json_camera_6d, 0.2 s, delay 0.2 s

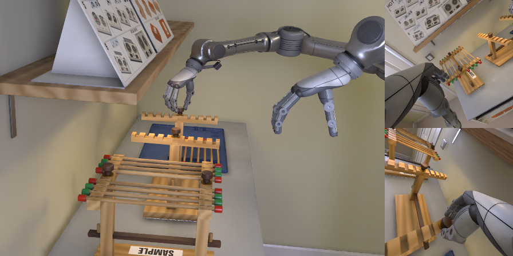R -44 -76 1656, -7 94 32, -77 15 -62, 31, tips 15 27 134, 25 74 135, 6 75 135, -11 75 131. L 249 0 999, -6 95 31, 100 8 -3, 104, tips 9 10 133, 25 -112 135, 6 -113 135, -11 -113 131. Base. Camera 755, 6 -95 -31
{"right": {"position": [-0.044, -0.076, 1.656], "rotation": [0.632, 0.292, -0.718, -0.772, 0.152, -0.617], "gripper": 0.031, "thumb": [0.015, 0.027, 0.134], "index": [0.025, 0.074, 0.135], "middle": [0.006, 0.075, 0.135], "ring": [-0.011, 0.075, 0.131]}, "left": {"position": [0.249, 0.000, 0.999], "rotation": [0.056, -0.309, 0.949, 0.996, 0.078, -0.034], "gripper": 0.104, "thumb": [0.009, 0.010, 0.133], "index": [0.025, -0.112, 0.135], "middle": [0.006, -0.113, 0.135], "ring": [-0.011, -0.113, 0.131]}, "base": [0.000, 0.000, 0.000]}

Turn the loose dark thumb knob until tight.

{"right": {"position": [-0.044, -0.074, 1.654], "rotation": [0.812, 0.231, -0.537, -0.581, 0.219, -0.784], "gripper": 0.031, "thumb": [0.015, 0.027, 0.134], "index": [0.025, 0.074, 0.135], "middle": [0.006, 0.075, 0.135], "ring": [-0.011, 0.075, 0.131]}, "left": {"position": [0.249, 0.000, 0.999], "rotation": [0.057, -0.310, 0.949, 0.996, 0.077, -0.034], "gripper": 0.104, "thumb": [0.009, 0.010, 0.133], "index": [0.025, -0.112, 0.135], "middle": [0.006, -0.113, 0.135], "ring": [-0.011, -0.113, 0.131]}, "base": [0.000, 0.000, 0.000]}
